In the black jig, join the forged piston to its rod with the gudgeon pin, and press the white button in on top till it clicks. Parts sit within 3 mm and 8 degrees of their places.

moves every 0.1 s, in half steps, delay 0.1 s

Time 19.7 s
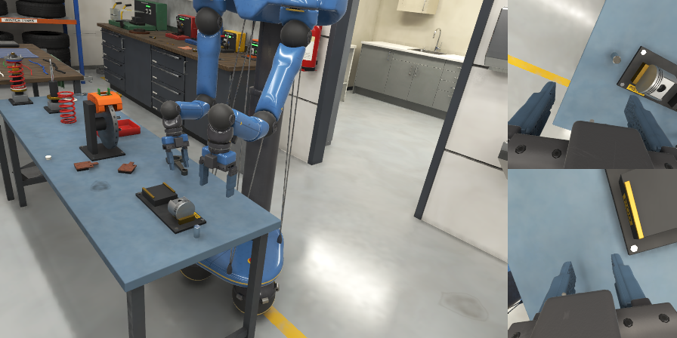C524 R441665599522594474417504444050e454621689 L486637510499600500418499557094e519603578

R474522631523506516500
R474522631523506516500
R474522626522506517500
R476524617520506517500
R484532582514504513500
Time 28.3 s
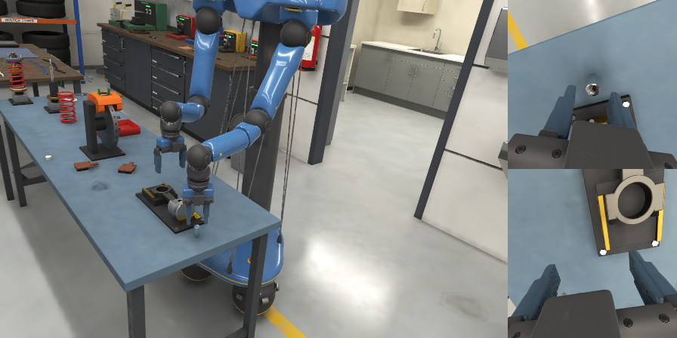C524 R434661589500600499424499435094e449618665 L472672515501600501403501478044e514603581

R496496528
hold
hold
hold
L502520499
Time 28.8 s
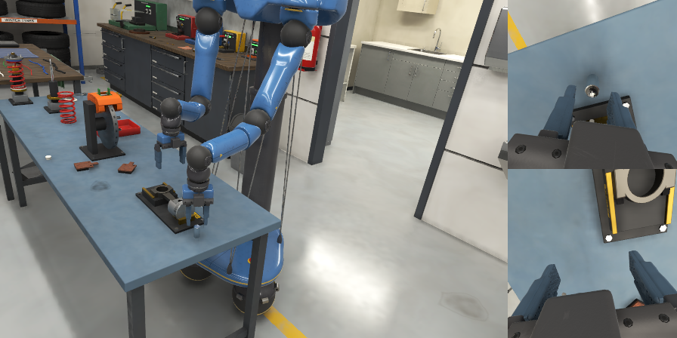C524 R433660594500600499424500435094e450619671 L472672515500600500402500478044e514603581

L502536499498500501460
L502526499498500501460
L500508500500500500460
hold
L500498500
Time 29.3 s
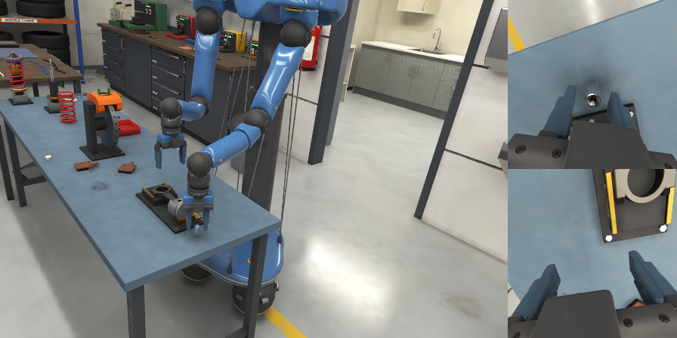C524 R433660594500600500424500435094e450619670 L472678514500600500402500478038e514603581

L500498500500500500469
hold
hold
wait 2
L501468502
L497436505498496501500
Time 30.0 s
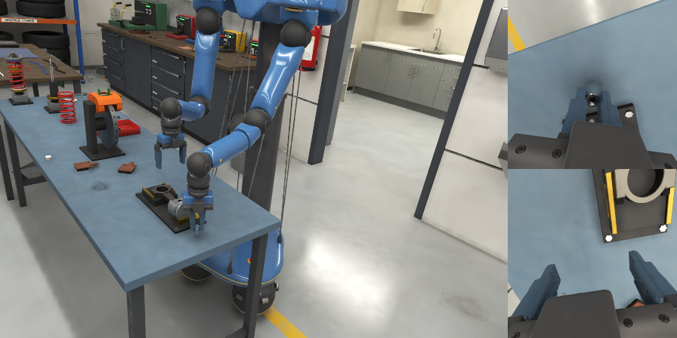C524 R433660594500600500424500435094e450619670 L472677514500600500402500478019e514603580

L485416519500488500500
L470408540500478500500
L452424564500464500500
L440448580502452499500
L438470581502452499500
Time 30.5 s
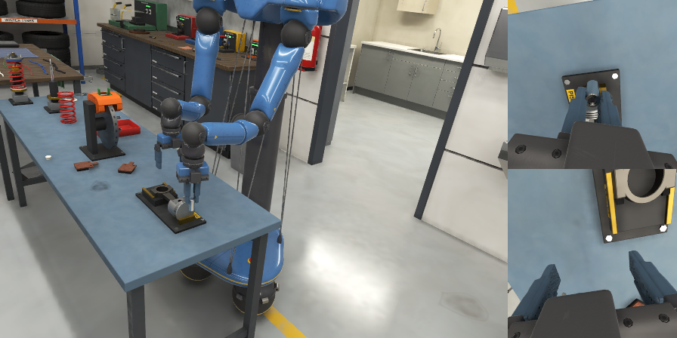C524 R433660594500600500424500435094e450619670 L464656525500600499409500457019e513606587

L446488572500458500500
L464510548501472502500
L484526523501486502500
L494522508
L498508501
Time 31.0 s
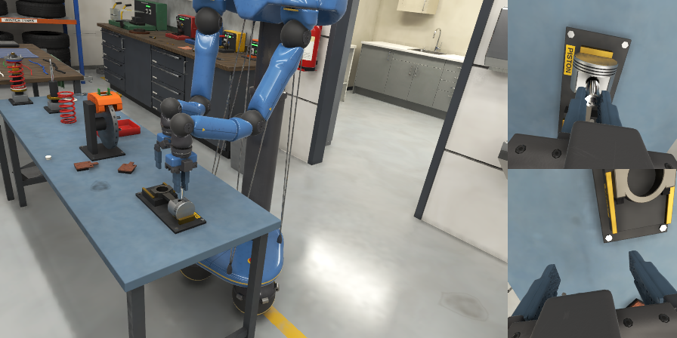C524 R433660594500600500424500435094e450619670 L454657538500600500424500434019e510608594

hold
hold
hold
hold
L500500500
L500502500501500498500
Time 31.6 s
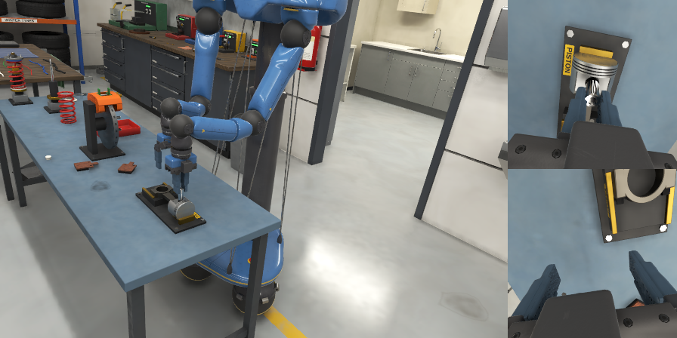C524 R433660594500600500424500435094e450619670 L454657538500600500424500435019e510608594

L501504502
L501508502
L502510499
L502510499
L500510500
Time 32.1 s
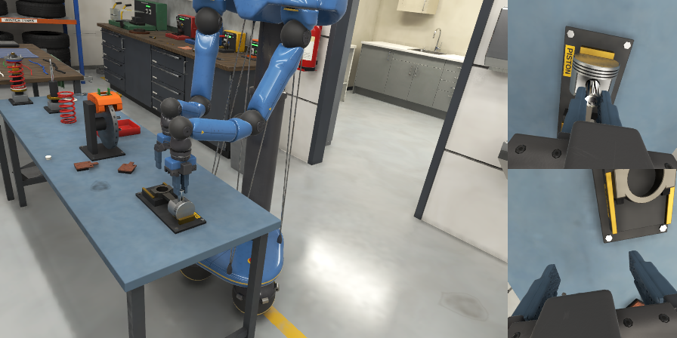C524 R433660594500600500424500435094e450619670 L454659538501600500424501435019e510608594

L500510500
L500510500
L500510500
L500510500
L500510500
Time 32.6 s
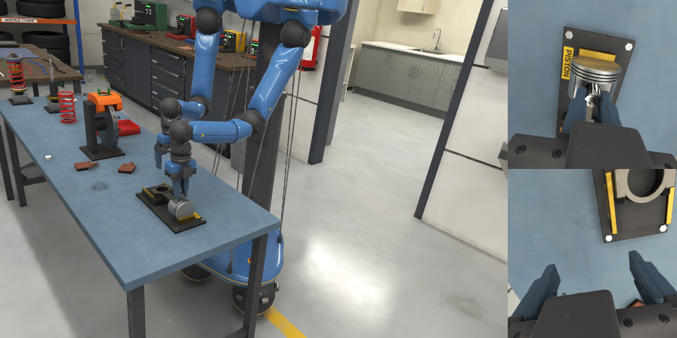C524 R433660594500600500424500435094e450619670 L454662538501600500424501435019e510608594

L501510502
L500510500
L500510500
L500508500500500500513
hold
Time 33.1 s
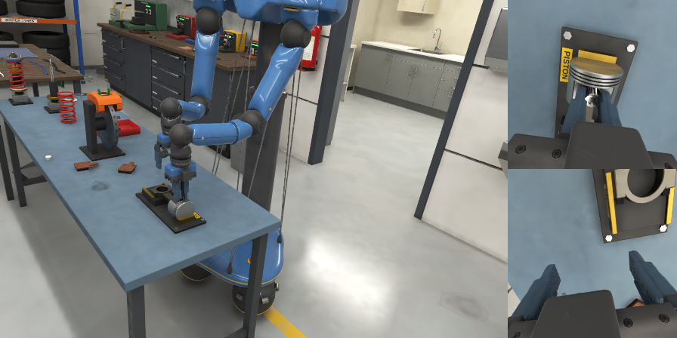C524 R433660594500600500424500435094e450619670 L454665538501600500424501434019e510608594

hold
hold
hold
hold
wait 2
R480474502492500507460 L500478500
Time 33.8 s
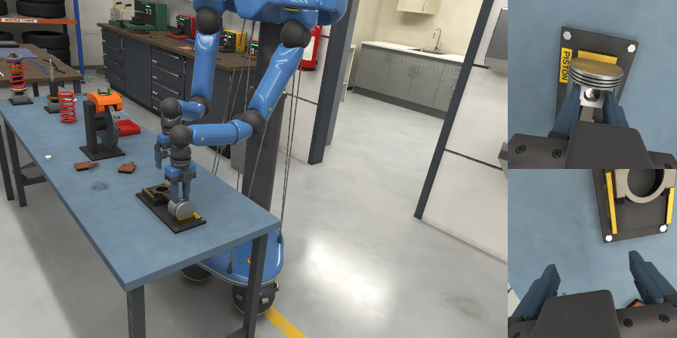C524 R433660594500600500424500435094e450619670 L454666538501600500424501434032e510608594

R459444504484500511460 L500456500500500500540
R441420505479500514460 L499440502500500500540
R428406504474500518500 L501432502500500500540
R426400505473500521500 L500442500500500500540
R424398505473500521465 L500460500499500498540
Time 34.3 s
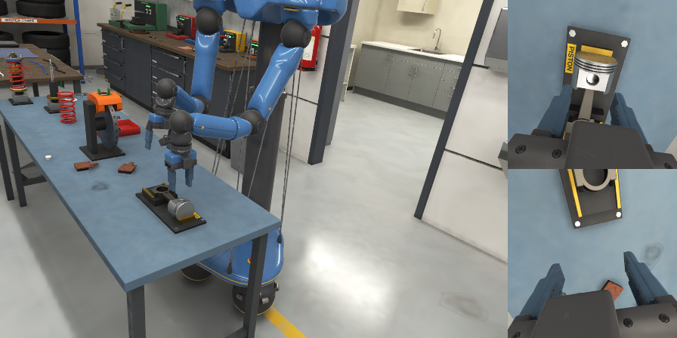C524 R419641595488597481426478437074e449620673 L454652538500600500424500435060e509608594

R424396504473500521500 L500480500499500498527
R424396504473500521500
R426398505473500521500
R430402504474502518500
R443420504479502514500
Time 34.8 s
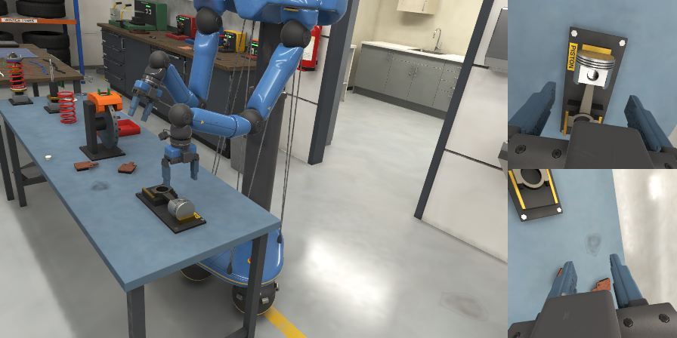C524 R399613596471585457432450446046e445619671 L454649538501600500424501435094e508607593

R461444503484500511500
R480472502492500507500
R494490500
hold
hold
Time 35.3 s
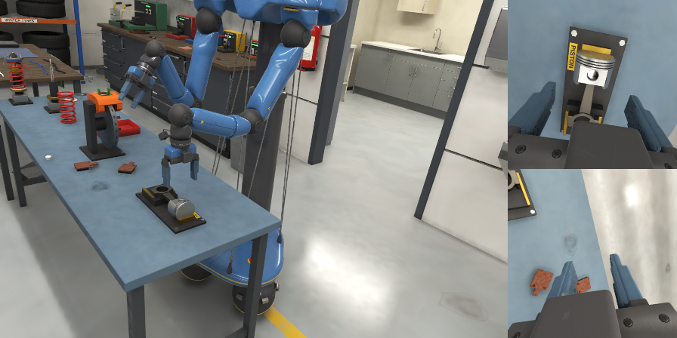C524 R391602597465579449436440452046e441618669 L454649538501600500424501435094e508607593

hold
hold
B500499503
B499498511
B497496522
B495494534
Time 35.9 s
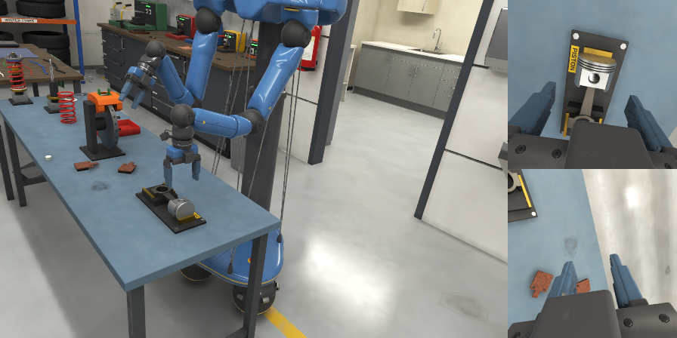C524 R393603594466579448437441450046e441618668 L456649538501600500426501433094e509607593

B494492544
B493490553
B492488562
B492487568
B492487573
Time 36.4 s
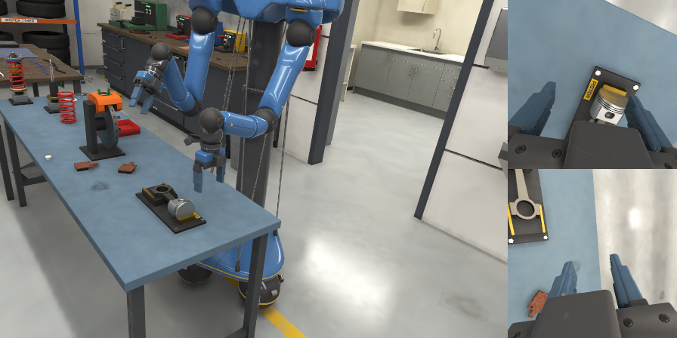C524 R408603579477579443448440439046e441618661 L482649536501600500441501420094e521607600

B491486576
B491486577
B491486576
B491486573
B491487569
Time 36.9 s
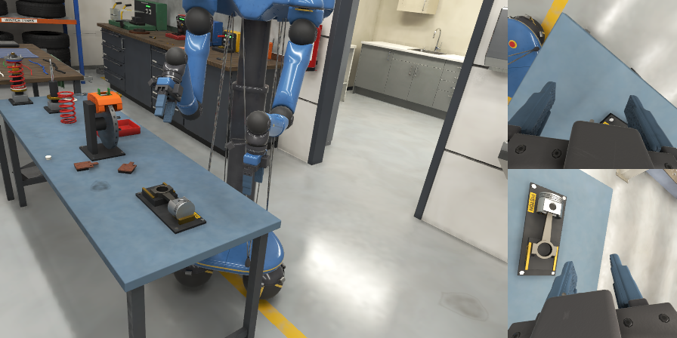C524 R436603562495579439467440427046e443618650 L518649542501600501466501406094e538607614

B492489563
B494490555
B495491546
B496493536
B497496525
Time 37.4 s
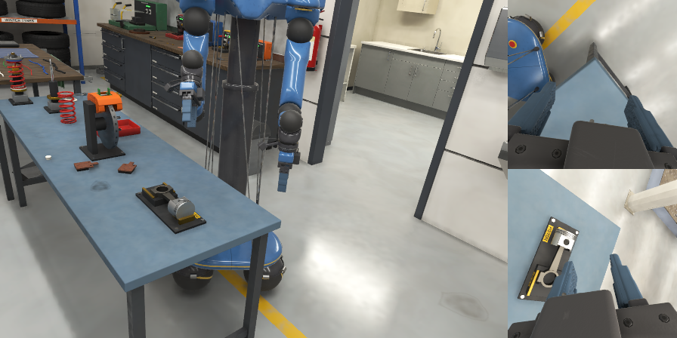C524 R458602555508579439484440421046e447618642 L543649553501600501487501401094e547607629

B498498513
hold
hold
hold
hold
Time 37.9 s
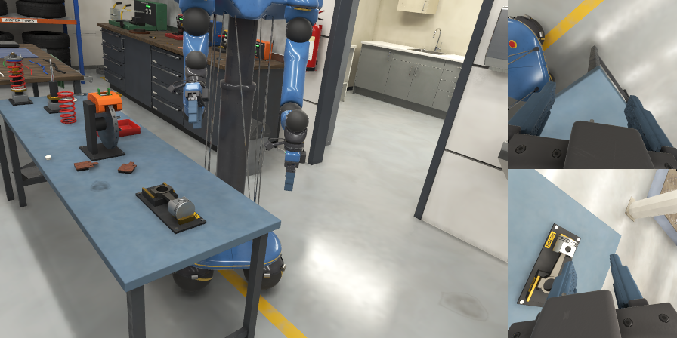C524 R462603554510579439486440421046e448618640 L547649555501600501490501400094e549607632

R500502500 L500502500
R500512500e500514500 L500512500e500514500
R501528502e499530498 L501528502e500530500
R500540500e500540500 L501540502e500542500
R499550498e498544507 L500550500e501542502
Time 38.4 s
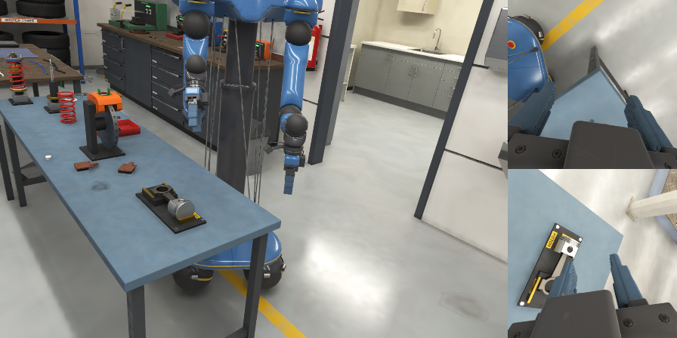C524 R462607554510579439486441421046e448621641 L547653555501600501490501400094e549610632

R500550500e498542509 L500550500e501542502
R501542502e501540502 L500542500e500540500
R501538502e500540500 L500540500e500540500
R500538500e500540500 L500540500e500540500
R500538500e499540498 L500538500e500540500
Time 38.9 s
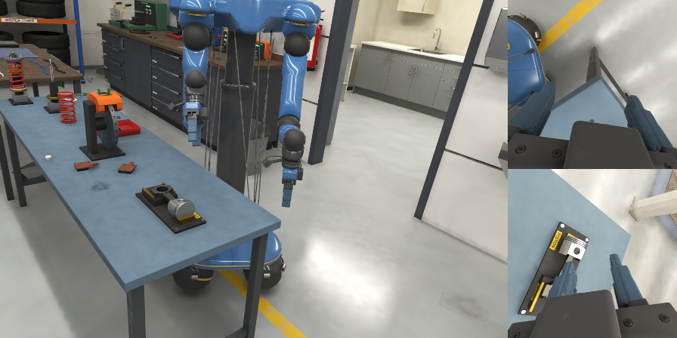C524 R462620554510579439486440421046e448633642 L547666555501600501490501400094e549622633

R500538500e499540498 L500538500e500540500
R500540500e500540500 L500538500e500540500
R500538500e499540498 L501538502e500540500
R500534500e500540494 L501534502e500540500
R500522500e502534487 L500524500e499536498
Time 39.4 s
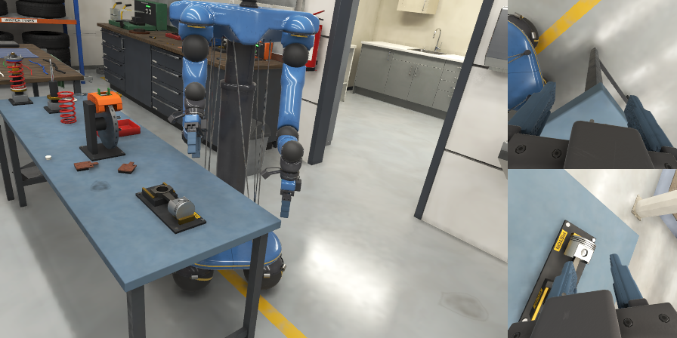C524 R462631554510579439486441421046e448644642 L547677555501600501490501400094e549633633

R500510500
hold
hold
hold
hold
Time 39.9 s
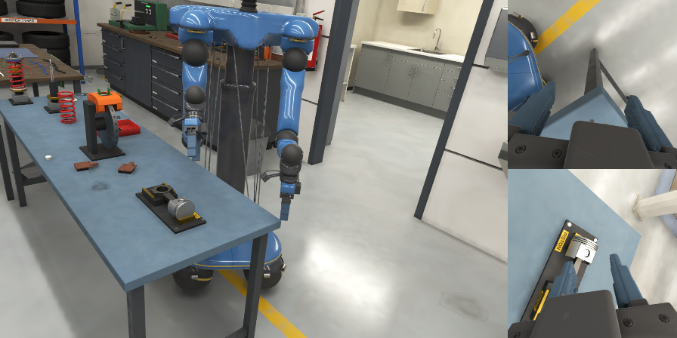C524 R462633554510579439486440421046e448648640 L547679555501600501490501400094e549637632

R523508520503498497540 L529498500497492503460
R546518545507498494540 L560496499493482504460
R567524566510498491540 L585494500492472507460
R581528576512496490540 L602492499490468509500
R588530580513494488540 L612490496488466510500
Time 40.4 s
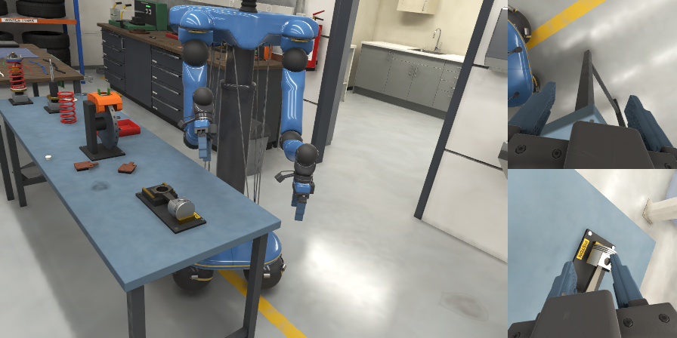C524 R473637565515581444485446417050e449649647 L561678554497600496506496400087e554638634

R589532582515494487537 L613490496489466512466
R587534583517494487500 L613490496491464511500
R589534582519494486500 L613490496491464511500
R589532582519494488500 L612492496491466513500
R587532585520494490500 L612490496492466515500
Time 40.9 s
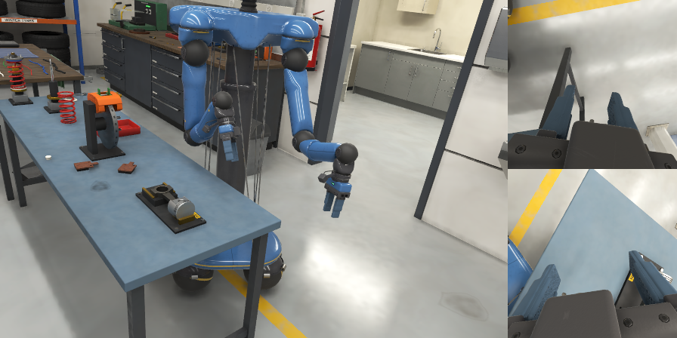C524 R497646587527586457484460410094e447651658 L593675554489598484540489409046e568637635

R587532583520496490500 L614490498494466514500
R581530576520496490500 L613490496494466514500
R564524562517496493500 L613490496492466515500
R546516545511496495500 L612488496492466517500
R525508522 L608488498494468516500
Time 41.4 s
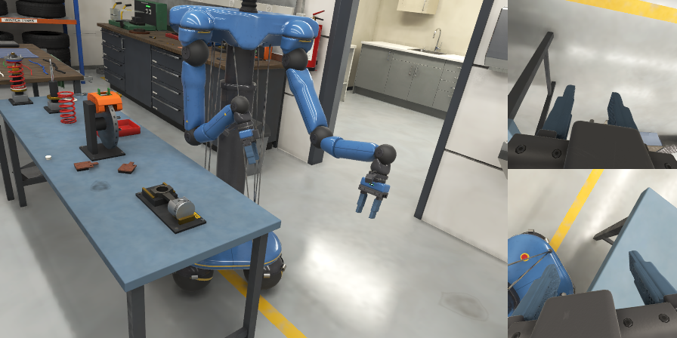C524 R517654607534590473485476404094e447651661 L624673553482594472568492427046e585629632

R508502506 L601488497496470516500
L580492497498476513500
L558494498496484509500
L529496500497492505500
hold
